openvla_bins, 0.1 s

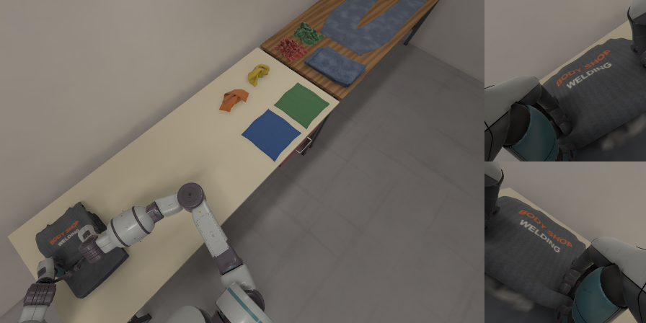R -725 382 1234, -8 38 92, -73 -65 21, 17, tips 22 42 151, 30 79 153, 6 81 153. L -854 505 1172, -7 39 92, 73 65 -21, 17, tips 22 -42 151, 30 -78 153, 6 -81 153. Base. Camera 2178, 2 -43 -90

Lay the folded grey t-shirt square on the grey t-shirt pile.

127 127 128 125 130 127 26 128 128 128 128 128 128 128 128 128 127 127 128 127 131 127 22 128 127 128 128 129 127 128 128 128 128 128 128
